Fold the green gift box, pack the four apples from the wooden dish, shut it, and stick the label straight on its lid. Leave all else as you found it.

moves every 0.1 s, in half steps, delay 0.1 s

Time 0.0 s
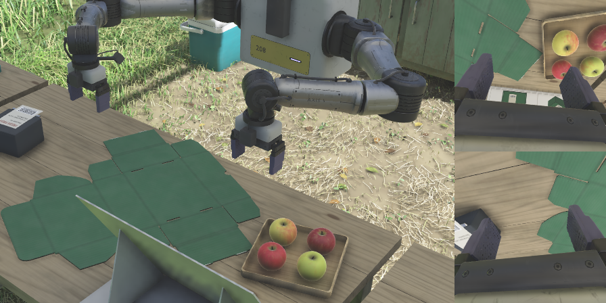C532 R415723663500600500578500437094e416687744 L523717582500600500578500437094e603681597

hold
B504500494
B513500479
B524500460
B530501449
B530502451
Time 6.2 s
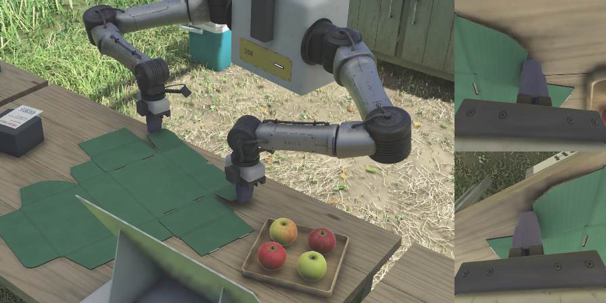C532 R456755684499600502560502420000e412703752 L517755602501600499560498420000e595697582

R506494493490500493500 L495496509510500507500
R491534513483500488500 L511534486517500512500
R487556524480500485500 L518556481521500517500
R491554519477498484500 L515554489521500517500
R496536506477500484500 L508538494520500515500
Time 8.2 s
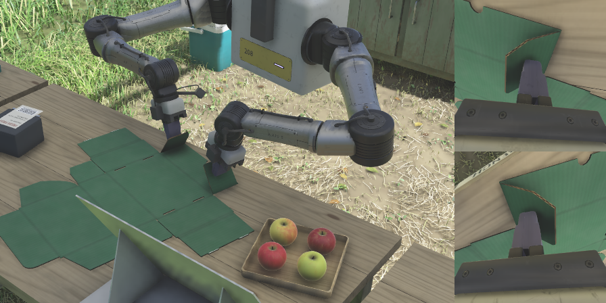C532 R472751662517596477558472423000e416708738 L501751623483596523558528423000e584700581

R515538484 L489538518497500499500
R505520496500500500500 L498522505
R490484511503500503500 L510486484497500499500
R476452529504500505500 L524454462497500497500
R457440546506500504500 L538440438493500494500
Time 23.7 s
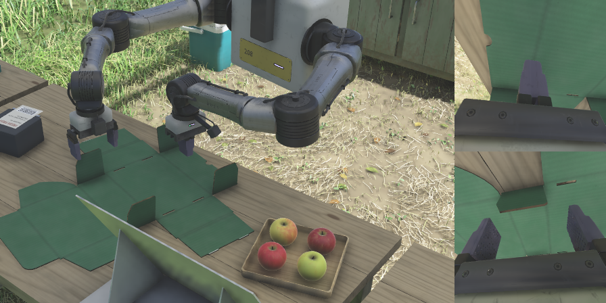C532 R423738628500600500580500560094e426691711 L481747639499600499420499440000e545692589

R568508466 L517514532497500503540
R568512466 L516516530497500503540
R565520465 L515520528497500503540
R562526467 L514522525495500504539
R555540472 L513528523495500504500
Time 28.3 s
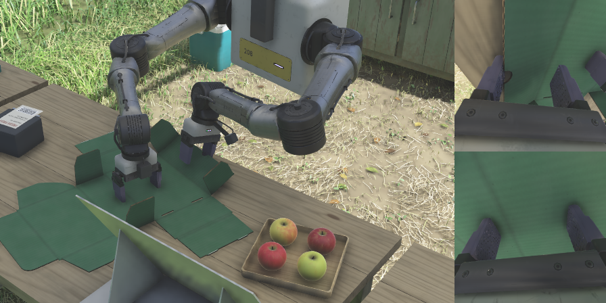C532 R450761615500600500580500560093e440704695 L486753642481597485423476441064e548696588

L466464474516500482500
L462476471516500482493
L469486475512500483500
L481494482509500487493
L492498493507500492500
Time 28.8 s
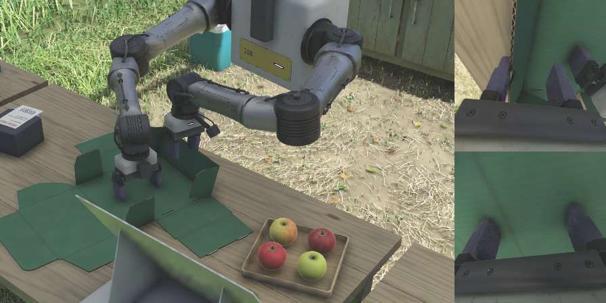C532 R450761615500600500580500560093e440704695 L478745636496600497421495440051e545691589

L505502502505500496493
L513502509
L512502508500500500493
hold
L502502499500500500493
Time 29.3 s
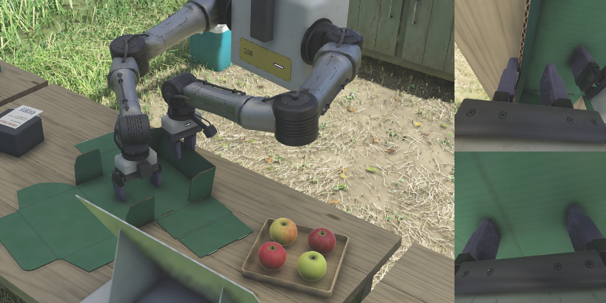C532 R450761615500600500580500560093e440704695 L478745636500600500420500439031e545692589

hold
L502502499500500500493
hold
L502502499500500500493
hold
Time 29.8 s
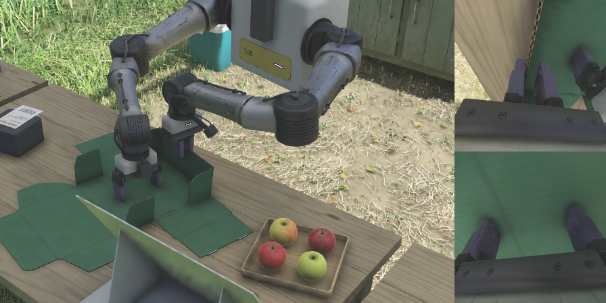C532 R450761615500600500580500560093e440704695 L478745636500600500420500439017e545692589

L500500500500500500496
hold
L502500499500500500497
R503516501 L503502501
R498488501 L503504501e498496501
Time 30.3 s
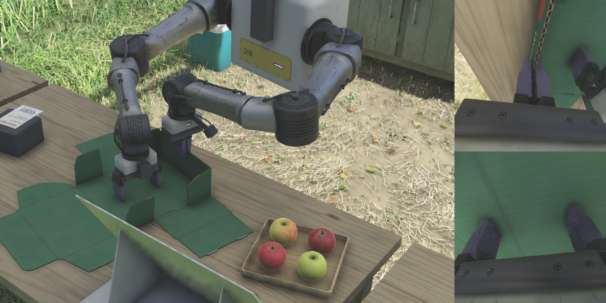C532 R450761615500600500580500560093e440704695 L478745636500600500421500439003e545692589

R495454498 L503508501499500498504e496498502
R488416497 Le496500502
R481400498 L503508501501500497500
R465408510
R447424523 L503508501
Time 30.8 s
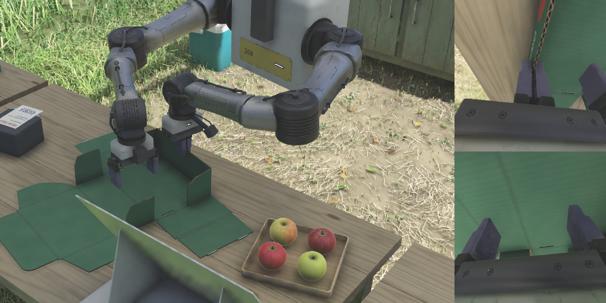C532 R448747615500600500580500560094e438697696 L478745636499600500421499439003e545691589

R425454537e463468539
R413478545
R408494549
R413500549
R430514539
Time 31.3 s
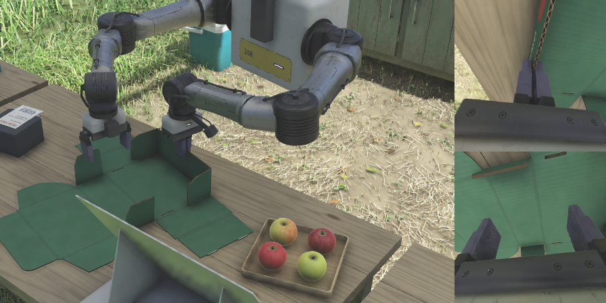C532 R429736624500600500580500560094e430690705 L478745636499600500421499439003e545691589

R451524527
R477520513
R492510506
hold
hold
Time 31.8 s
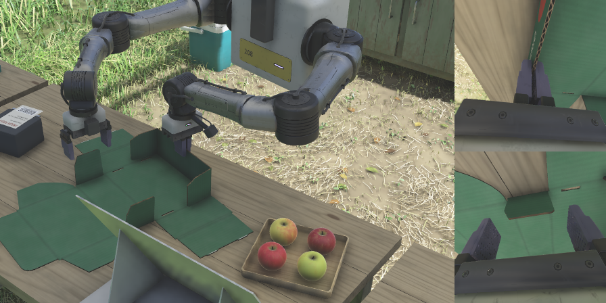C532 R418739630500600500580500560094e426692711 L478745636499600500421499439003e545691589

hold
hold
R502500499
hold
R503500501
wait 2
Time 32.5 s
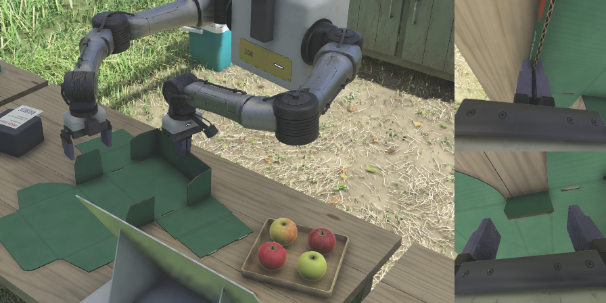C532 R418739630500600500580500560094e426692711 L478745636499600500421499439003e545691589

hold
R497538497500498500500
R495572494e508530490
R499578498
R506550504
R511524510
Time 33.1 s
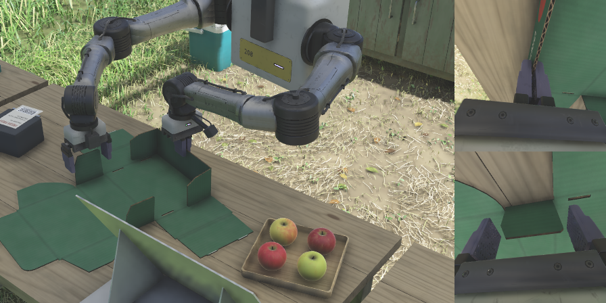C532 R417750629500600500579500561094e427697710 L478745636499600500421499439003e544691589

R514502511
R514484511
R517474512
R524468518
R531466523
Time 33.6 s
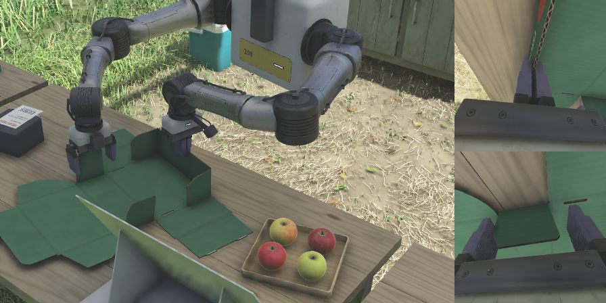C532 R420750631499600500579501561094e425697713 L478745636500600500420500440003e545691589

R540464530
R547468535
R555476543
R561484547e484488532
R565496549e485492534
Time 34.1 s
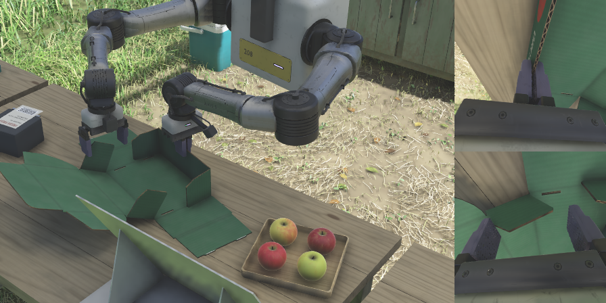C532 R429741638499600499580502561094e421693720 L478745636500600500419501441003e545691589

R565508549
R559520546
R548528537505500496492
R525528521
R504526505
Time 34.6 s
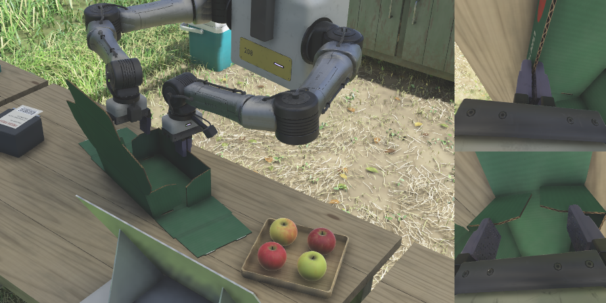C532 R442740648498600498580503561094e418692726 L478745636500600500419500441003e545691589

R493528499
R493532499 L498508501500496500522
R496530502504500494492
hold
R499528503504500494492
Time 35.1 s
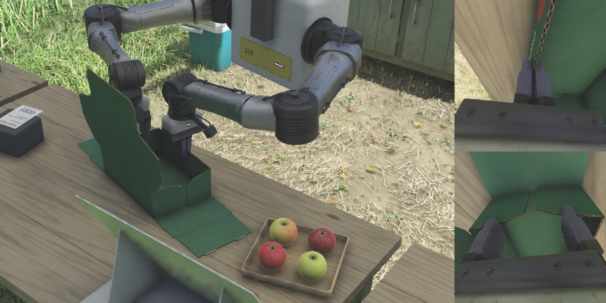C532 R443741648497600498579503561076e418693726 L478745636500600500420500441006e544691589

hold
R496524500503500497492
L501492497
R498524501500500500492 L504466489500498500500
L506440480500496500500
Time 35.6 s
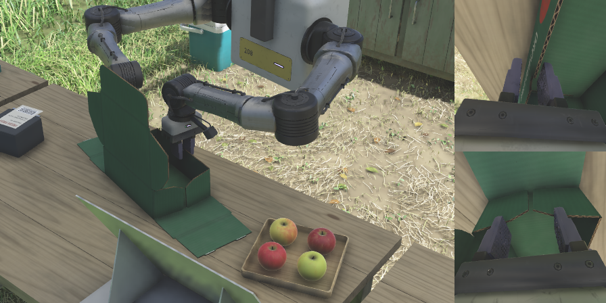C532 R443742648500600500579500561061e418694726 L478745636500600500420500440025e544691589

R502524504502500499494 L511444466500482500500
R502522504 L517466457502468499500
L526486446504462498500
L530494440504460498500
L530500437504460498500
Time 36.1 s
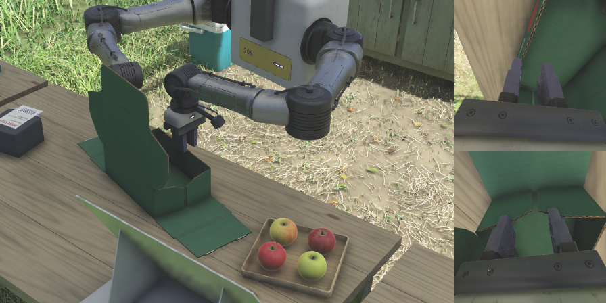C532 R442742647499600499579502561047e418694726 L481735627500600501433501426025e552686586

L530500437503460501500e553496486
L532500437503460501500e556494487
L531500435502460499500
L530502436504460498500
L530502437504462498519
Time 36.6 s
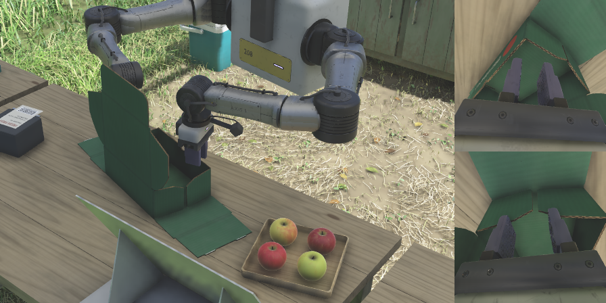C532 R442742647498600499579502561047e418694726 L488734610499600504463503407025e566686582

L530506437502462499500
L529512438502460499500
L526520442503460501500
L524526443504460500500
L524532443504460498500
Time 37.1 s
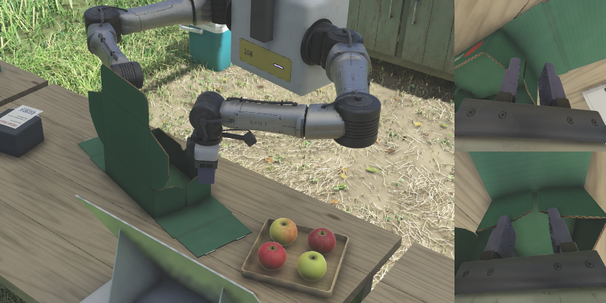C532 R442742647498600499579502561047e418694726 L495737593498600506498506400034e577688581

L524536443502460499500e526506499
L523538445502462499500
L523536445502462499500
L523538445502460499500
L523538445502460499500
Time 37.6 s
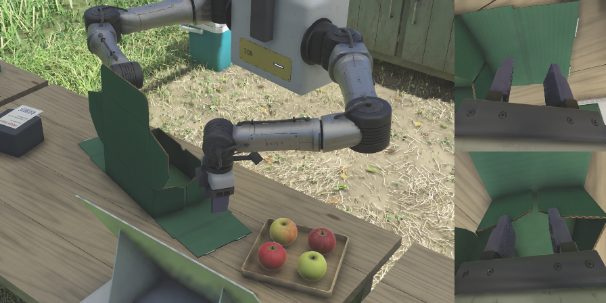C532 R442742647498600499579502561047e418694726 L500745578496600508532509406044e583691581

L521534451503466501500
L516528459503472501500
L513522472502478499500
L509516482500486500500
L507508492500492500500
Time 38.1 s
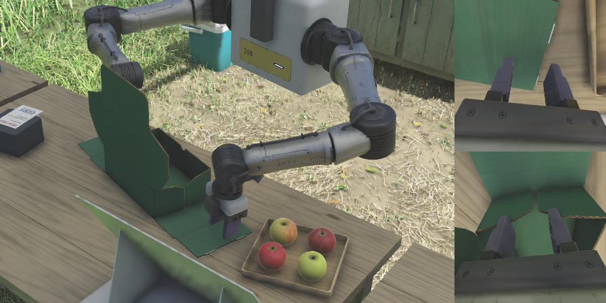C532 R442742647498600499579502561047e418694726 L504753566494599509558511419044e586695581

hold
hold
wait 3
L504502505
hold
hold
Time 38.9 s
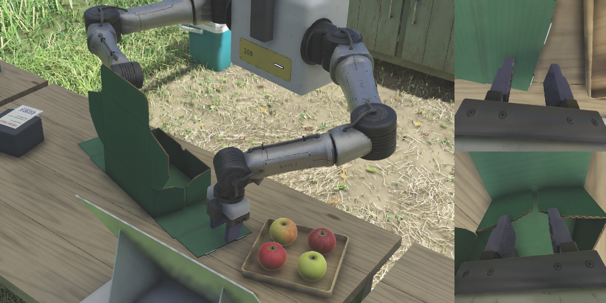C532 R442742647498600499579502561047e418694726 L505754565493599508561511421044e587695581

hold
L498524505500504500500
L494542507502506499500
L493544510
L495528509
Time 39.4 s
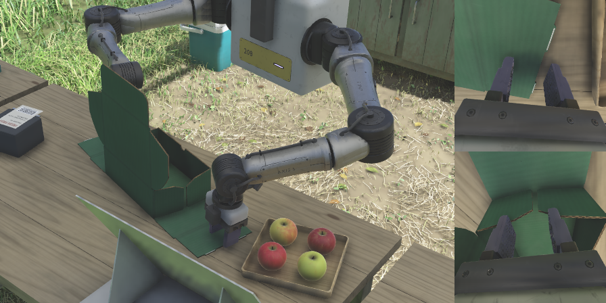C532 R442742647498600499579502561047e418694726 L504759566494599509559511420044e586697581

L492516517
L489504523501500502500
L487494524503502503500
L492480517506500504500e502488499
L491464518510500507500e504482498
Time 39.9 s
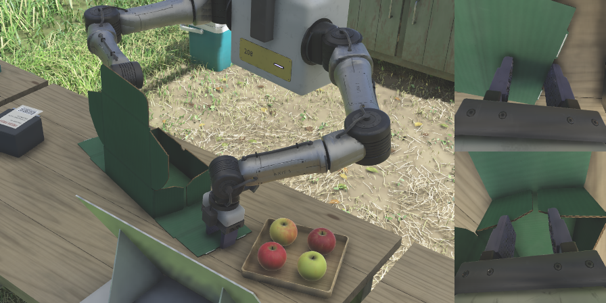C532 R442742647498600499580502560047e418694726 L502760568494599509559511420046e584699581

L488452521510502508500
L480448529510502507500
L478450534507500506500
L480470529
hold
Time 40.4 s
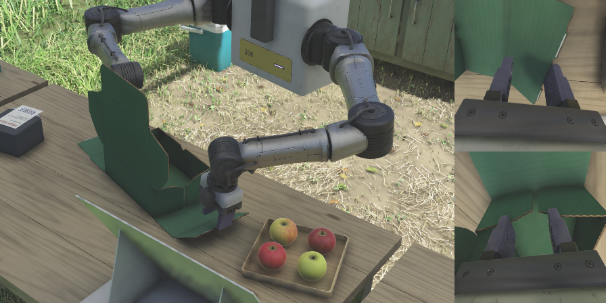C532 R442742647498600499580502560047e418694726 L500748572490599514559517421045e585694581

L495504513503502503500
L494506511
hold
L497510508
L507528497507500506500
L518548483510500507500
